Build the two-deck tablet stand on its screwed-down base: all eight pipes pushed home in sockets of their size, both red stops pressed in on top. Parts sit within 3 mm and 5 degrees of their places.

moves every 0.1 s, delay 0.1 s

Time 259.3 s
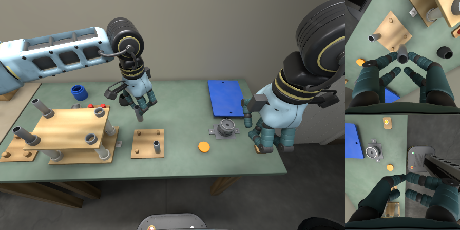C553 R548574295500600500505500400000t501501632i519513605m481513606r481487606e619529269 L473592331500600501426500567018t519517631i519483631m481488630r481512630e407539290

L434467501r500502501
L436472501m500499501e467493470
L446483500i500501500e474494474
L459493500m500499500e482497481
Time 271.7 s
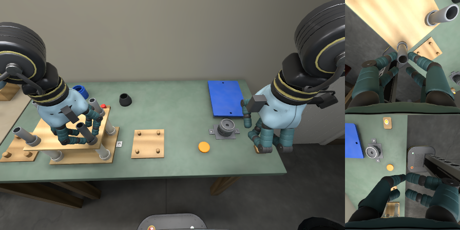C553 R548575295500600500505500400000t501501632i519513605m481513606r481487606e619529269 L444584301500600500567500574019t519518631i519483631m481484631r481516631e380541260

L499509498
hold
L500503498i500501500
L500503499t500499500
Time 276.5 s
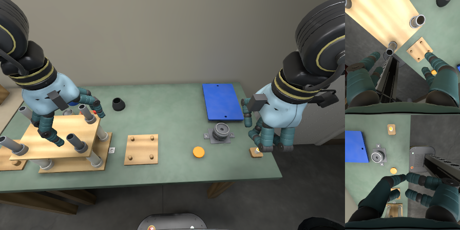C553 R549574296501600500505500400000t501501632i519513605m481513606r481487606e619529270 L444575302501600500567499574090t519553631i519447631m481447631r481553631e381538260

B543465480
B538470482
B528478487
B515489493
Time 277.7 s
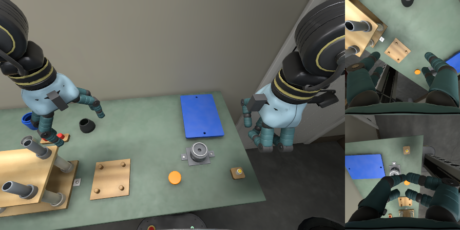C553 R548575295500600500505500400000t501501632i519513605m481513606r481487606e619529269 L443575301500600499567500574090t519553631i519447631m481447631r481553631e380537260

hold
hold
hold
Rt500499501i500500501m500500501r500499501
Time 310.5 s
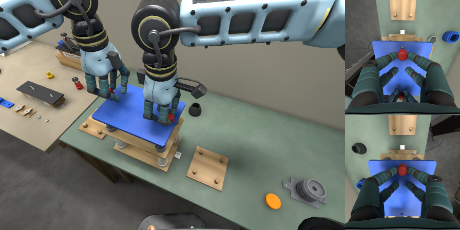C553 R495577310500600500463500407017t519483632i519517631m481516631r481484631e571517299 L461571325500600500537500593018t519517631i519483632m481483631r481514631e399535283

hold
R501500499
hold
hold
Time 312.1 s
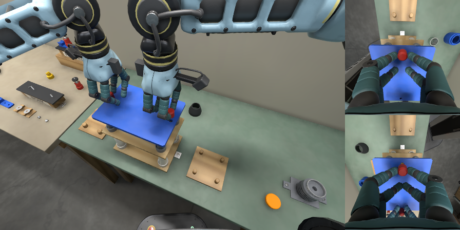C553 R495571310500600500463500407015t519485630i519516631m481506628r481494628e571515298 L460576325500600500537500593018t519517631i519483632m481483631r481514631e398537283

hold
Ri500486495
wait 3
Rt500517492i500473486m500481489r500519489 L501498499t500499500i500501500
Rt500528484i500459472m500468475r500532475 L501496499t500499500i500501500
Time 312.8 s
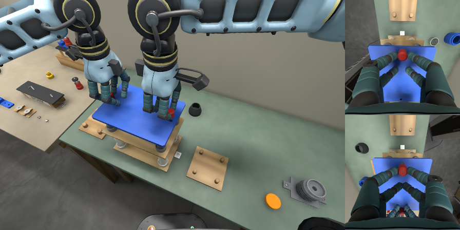C553 R495571310500600500463500407015t519485630i519516631m481506628r481494628e571515298 L460577325500600500537500593018t519517631i519483632m481483631r481514631e398537283

Rt500533479i500454462m500463466r500537466 L501489499t500502500i500498500m500498500r500502500
Rm500463466r500537466 L501483498t500505500i500496500m500495500r500505500
Ri500454461 L501484498t500506500i500495500m500496500r500506500
Lt500504500r500506500
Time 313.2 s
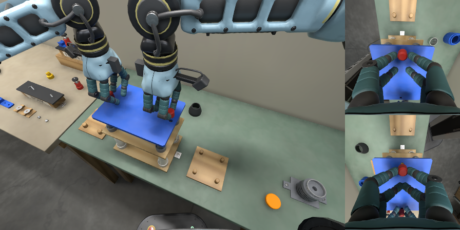C553 R495571310500600500463500407012t519486629i519515630m481505628r481496628e571515298 L460574325500600500537500593021t519519631i519481632m481482631r481515631e398536283

Li500498499m500498500
Lt500494499i500507499m500504500r500496500
Li500507499r500496500
Lt500494500i500506500
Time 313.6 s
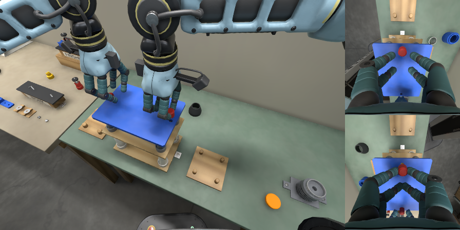C553 R495571310500600500463500407012t519486629i519515630m481505628r481496628e571515298 L460572325500600500537500593027t519522631i519479631m481479631r481520631e399535283

Lt500495500i500505500m500504500r500496500
Lt500496500i500505500m500504500r500496500
Lt500495500i500505500r500496500
Lt500496500i500504500m500504500r500496500
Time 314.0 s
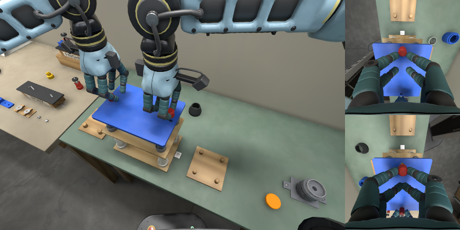C553 R495571310500600500463500407012t519486629i519515630m481505628r481496628e571515298 L460572325500600500537500593012t519514631i519486631m481485631r481515631e399535283

Lt500497500m500504500r500496500
Lt500499500i500501500m500502500r500499500
Lt500493497i500511495m500509496r500490496
R501500499 Lt500499500i500501500m500502500r500499500
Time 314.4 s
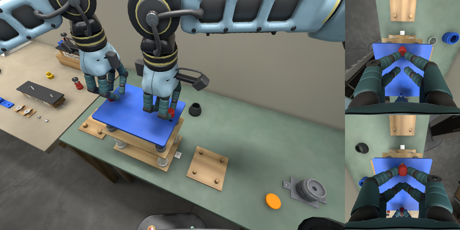C553 R495571310500600500463500407012t519486629i519515630m481505628r481496628e571515298 L460572325500600500537500593005t519510631i519490631m481488631r481511631e399535283

R501503499500500499500 L501502499500501500500t500494498i500510496m500509497r500491497
R501507499 L501505498t500494498i500509496m500509497r500491497
R500510499 L501509498t500502501i500497501m500498502r500502502
R500511499 L501511498r500504502
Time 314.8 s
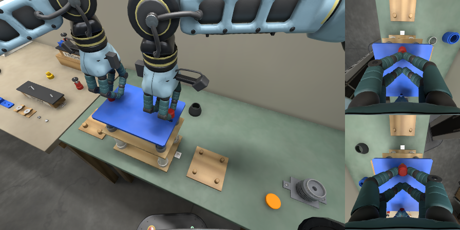C553 R495572310500600500463500407012t519486629i519515630m481505628r481496628e571515298 L460572325500600500538500593000t519507630i519495629m481494629r481506629e399536283

R500511499 L501511498
R501511499 L501514499i500495502
R501509500 Li500494503m500499500
Rt500531481i500454460 L501513500i500493504
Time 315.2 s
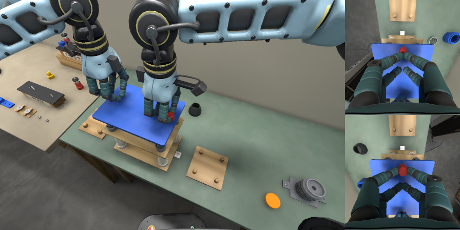C553 R495576311501600500463500407012t519486629i519515630m481505628r481496628e570517300 L460574325500600501538499593000t519509631i519495628m481491631r481509631e398536284

Li500492505
Lt500501501i500491505
Li500490506
Li500489506
Rt500524487i500462473m500470476r500530476 L501511500i500487507
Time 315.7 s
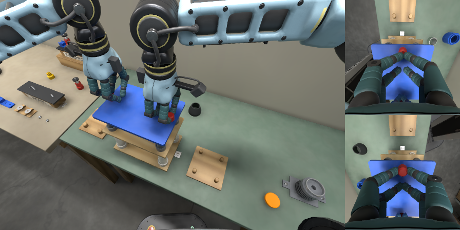C553 R495576311501600500463501407012t519486629i519515630m481505628r481496628e570517300 L460574326499600502538499593000t519509631i519495628m481490631r481510631e399536285

Rt500509497i500485494m500488494r500512494 L501507500i500486507
Rt500499500i500501500m500501500r500499500 L501502500i500485508
R500501500 L501497500i500484508
R500496500 L501493499t500501501i500484507
R500492499 L500493498i500484506
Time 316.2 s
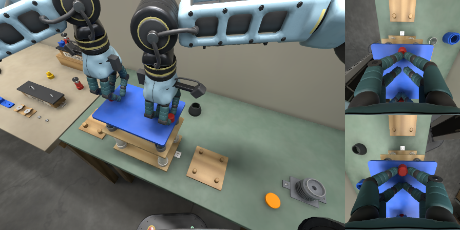C553 R495577311501600500463500407016t519484630i519516631m481506628r481494628e570517300 L460574326499600501538500593000t519510631i519494629m481490631r481510631e399536284

R500490498
R500491497t500502499i500497499 Lt500499499i500502498
Li500509496
R501498499 Li500510496
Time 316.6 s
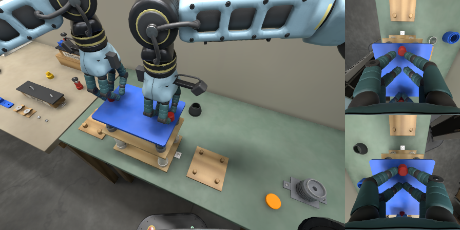C553 R495575310501600500463500407017t519484630i519518631m481507628r481493628e571516299 L460572325500600500538500593015t519511632i519479636m481490631r481510631e399535283

Ri500496499 Li500507497
Rt500502500 L501500499
hold
Ri500495498
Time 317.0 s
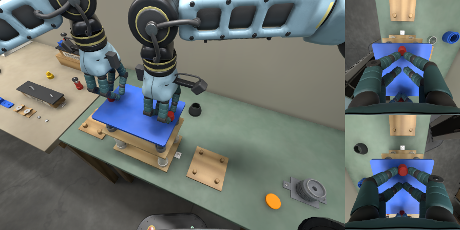C553 R495574310501600500463500407017t519484629i519517631m481507628r481493628e571516299 L460572325500600500538500593004t519509631i519489631m481490631r481510631e399536283

Rt500503499
hold
Ri500495499
Rt500504499
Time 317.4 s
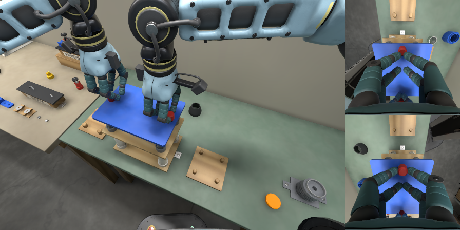C553 R495574310501600500463500407016t519484630i519517630m481507628r481493628e571516299 L460572325500600500538500593003t519509631i519490631m481490631r481510631e399536283

hold
Ri500494498
hold
R501500499499500502500t500503498
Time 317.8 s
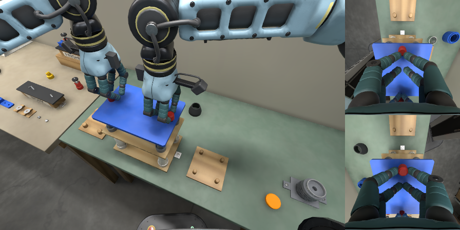C553 R495574310501600500463500407016t519485630i519517631m481507628r481493628e571516299 L460572325500600500538500593003t519509631i519490631m481490631r481510631e399536283

R502501500498500503500i500493497
R502502500498500504500t500504498
R502504500
R501506499i500493498
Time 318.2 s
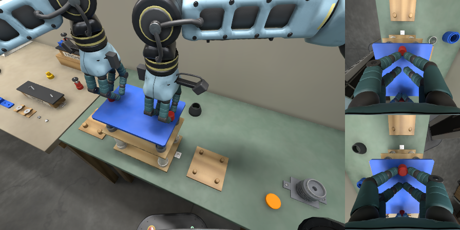C553 R495575310499600499463498407015t519485629i519516630m481507628r481493628e572517299 L460572325500600500538500593003t519509631i519490631m481490631r481510631e399536283

R501506499
R501506499
R501505499i500492498
Rt500505499
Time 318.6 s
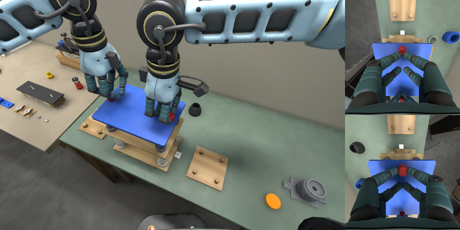C553 R496576311497600498463497407015t519485629i519516630m481507628r481493628e573518299 L460572325500600500538500593003t519509631i519490631m481490631r481510631e399536283

hold
hold
Ri500492497
hold
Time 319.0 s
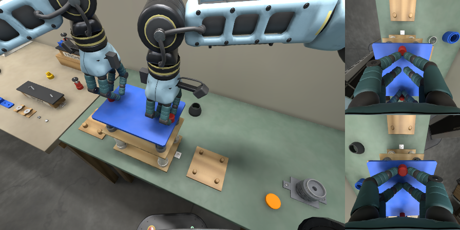C553 R496577311497600498463497407015t519485630i519516630m481507628r481493628e573518299 L460572325500600500538500593003t519509631i519490631m481490631r481510631e399536283

hold
Rt500506498
hold
Ri500491497
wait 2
Rt500498499i500499498m500510501r500490501
Rt499495500i500501499m500513502r500487502
Rt499492501i500503499m500514502r500486502
Rt499492502i500504500r500490502
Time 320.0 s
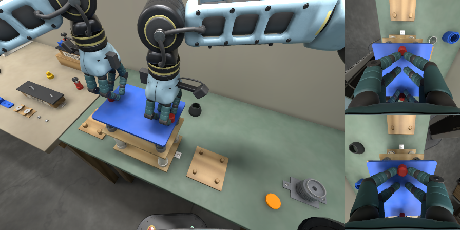C553 R496577311497600498463497407019t519482629i519517630m481515630r481485630e573518299 L460572325500600500538500593003t519509631i519490631m481490631r481510631e399536283

Rt500496501i500506501m500506501r500494501
hold
hold
Ri500502501r500499500
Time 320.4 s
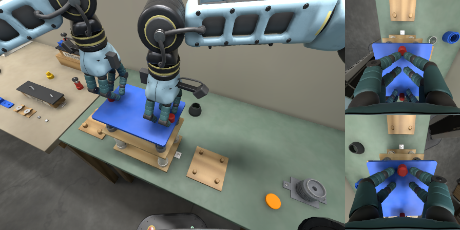C553 R496577311497600498463497407030t518476631i519522630m481523631r481477631e573518299 L460572325500600500538500593003t519509631i519490631m481490631r481510631e399536283

R501497499
R500490498
R500484498
R500482498502500498500
R500484498502500497500
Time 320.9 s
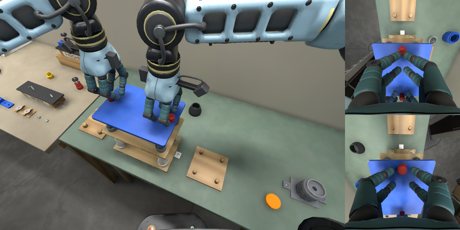C553 R496575310497600498463497407031t518476631i519524631m481523631r481477631e573518299 L460572325500600500538500593003t519509631i519490631m481490631r481510631e399536283

R500489498502501497500
hold
R500498499
hold
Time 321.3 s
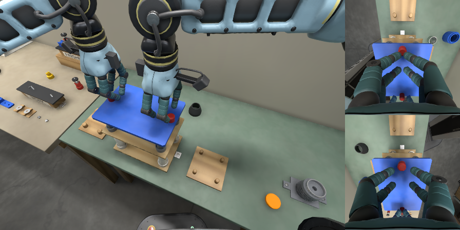C553 R495571310500600500462500407031t518476631i519524631m481523631r481477631e571515298 L460572325500600500538500593003t519509631i519490631m481490631r481510631e399536283

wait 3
R501500499
R502500500t500504500i500495500m500496500r500505500
hold
R502499500i500495500m500496500
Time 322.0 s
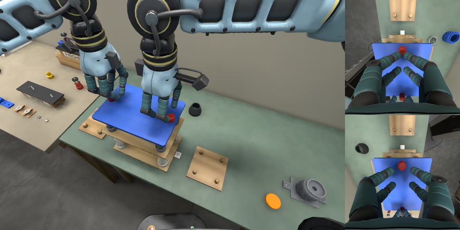C553 R495571310500600500462500407030t518477631i519523631m481523631r481477631e571515298 L460572325500600500538500593003t519509631i519490631m481490631r481510631e399536283

Rt500504500i500495500m500496500r500505500
Ri500495500m500496500r500505500
Rt500504500i500495500m500496500
Rt500504500i500495500m500496500r500505500
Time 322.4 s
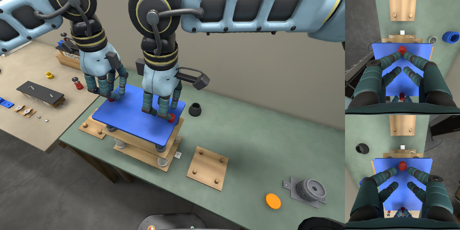C553 R496571311500600500462500407019t518482631i519517631m481518631r481483631e571515298 L460572325500600500538500593003t519509631i519490631m481490631r481510631e399536283

Ri500495500m500496500r500505500
Rt500504500i500496500m500496500
Rt500504500i500497500m500496500r500503500
hold
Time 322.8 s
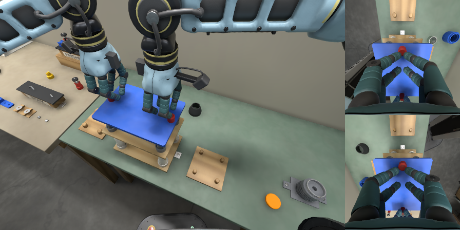C553 R496571311500600500462500407009t518486631i519512631m481513631r481489631e571515298 L460572325500600500538500593003t519509631i519490631m481490631r481510631e399536283

Rt500503499i500493498m500494498r500507498
Rt500512494i500479489m500480490r500521489
Rt500504499i500492497m500493497r500508497
R501500499t500511495i500484491m500484491r500516491
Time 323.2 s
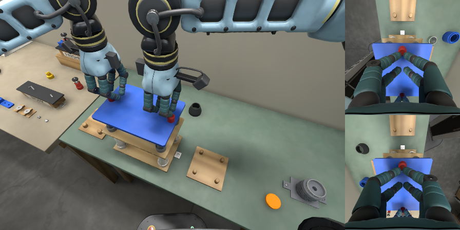C553 R496571311500600500462500407000t518492629i519505629m481507629r481495629e571515298 L460572325500600500538500593003t519509631i519490631m481490631r481510631e399536283

R501504499t500497501i500504501m500502501r500497501 L501502499
R501507499t500498500i500501500m500499500r500499500 L501505499
R500510499t500497502i500507502m500504502r500494502 L501508499
R500511499i500505502 L500510498
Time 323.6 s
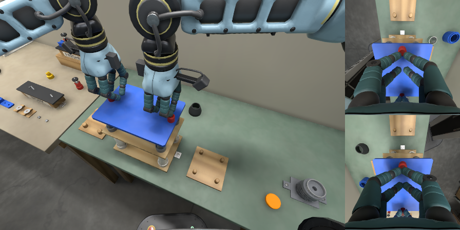C553 R496572311500600500462500407000t518491630i519506629m481508630r481493630e571516298 L460572325500600500538500593003t519509631i519490631m481490631r481510631e399536283

R500512499r500497501 L500511498
R501513499 L500512498
R501513500t500502499i500504502m500499499r500502499
Rt500506498i500498500m500492497r500508497 L501511501t500499500i500498501
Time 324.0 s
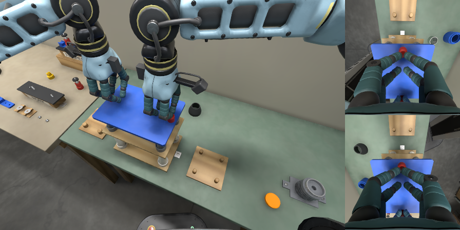C553 R495574311500600500462500407000t518489631i519505628m481510631r481490631e571517300 L460575325500600501538499593003t519511631i519492630m481490631r481510631e398537284

Rm500491497r500509497 Li500499501m500502499r500498499
Rt500507498i500497501m500492497r500508497 Lt500495499i500506498m500509497r500491497
Rt500508497i500495500m500493497r500507497
Rt500509496i500494499m500491496r500509496 Lr500493497
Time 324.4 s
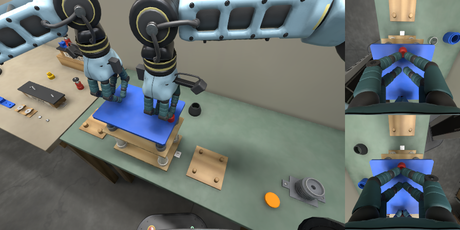C553 R495575312500600500462500407000t518489631i519505627m481506629r481494630e570517301 L460575326499600501538499593003t519510630i519491630m481491631r481509631e398537285

Rt500510496i500493498m500490495r500510495 Lm500505498
R501511502
R501511501t501511496i500492498m500488494r500512494 L500511500
Ri500492498m500487493r500513493 Lt500496499
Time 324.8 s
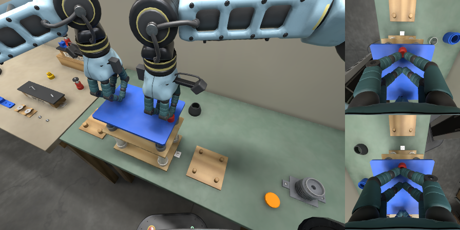C553 R495575312501600500462501407000t518490630i519502625m481506629r481494629e570517300 L460575326499600502538499593003t519510630i519491630m481494630r481506630e398537285

Rt500512495i500491497m500486492r500514492
Rt500509497i500495500m500490495r500510495
Rt500505499i500501503m500496499r500504499
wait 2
R501507500 L500507500
R501502500t500504499i500503503m500497498r500503498 L500501500t500497499i500505499m500504498r500496498
R501491500t500491503i500516508m500511503r500489503 L500490501t500499500i500502500m500501500r500499500
R503479499t500467505i500543510m500538506r500462506 L498478501t500501500i500499500m500499500r500501500e502488499
R513467494t500450502i500557506m500556502r500444502 L488466504t500504500i500497499m500497500r500503500e499478494
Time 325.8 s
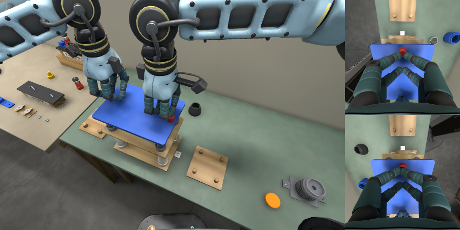C553 R496574311501600500462500407000t518489631i519503627m481508630r481493630e570516300 L460574325499600501538500593003t519510630i519490630m481494630r481507630e399537284

R525459487t500455498i500555499m500550498r500450498 L476459507t500512500i500488500m500487500r500513500e495474489
R541460480t500471495i500534495r500468495 L461460513t500523501i500476501m500475501r500525501e491473484
R550465477 L452465518t500532501i500466502m500465501r500535501e490479484
R550473479 L452472519t500538501i500460501m500460500r500540500e491483485
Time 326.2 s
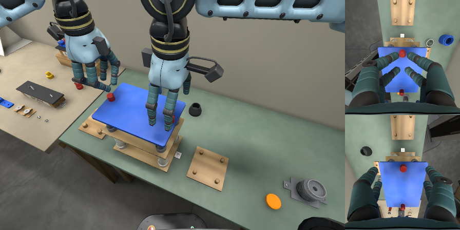C553 R501563308500600500462500407105t518438632i519560633m481560633r481440633e577513295 L454564327500600500538500593023t519521630i519482630m481483631r481517631e398530281

R543480482 L459479517t500534500i500462500m500461499r500539499e494486488
R528487488 L473487511t500523499r500527499e497490493
L485493505
hold
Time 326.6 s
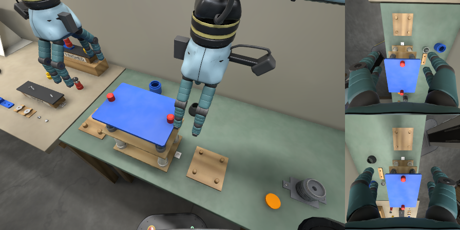C553 R515556303499600501462500407112t518434631i519566631m481565631r481435631e590512290 L441556333501600500538500593107t519562632i519439632m481440632r481560632e395525276

hold
hold
hold
hold
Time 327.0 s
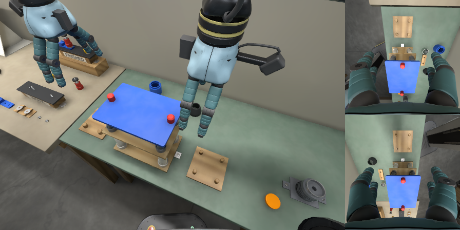C553 R516556302500600500462500407112t518434631i519566631m481565631r481435631e591512289 L439556333500600500538500593112t519566631i519434631m481434631r481566631e395525276

hold
hold
R501500499
hold
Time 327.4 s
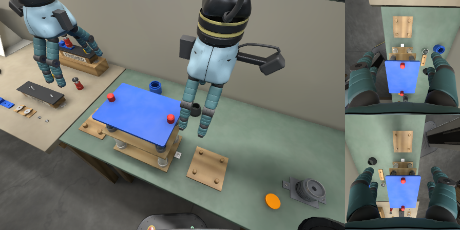C553 R516556302500600500462500407112t518434631i519566631m481565631r481435631e591512289 L439556333500600500538500593112t519566631i519434631m481434631r481566631e395525276

hold
hold
hold
hold
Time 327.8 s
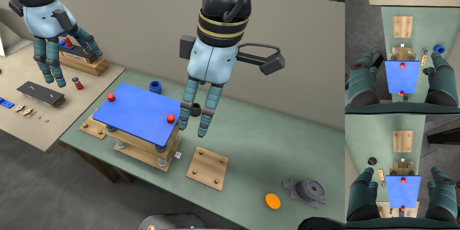C553 R516556302500600500462500407112t518434631i519566631m481565631r481435631e591512289 L439556333500600500538500593112t519566631i519434631m481434631r481566631e395525276

done
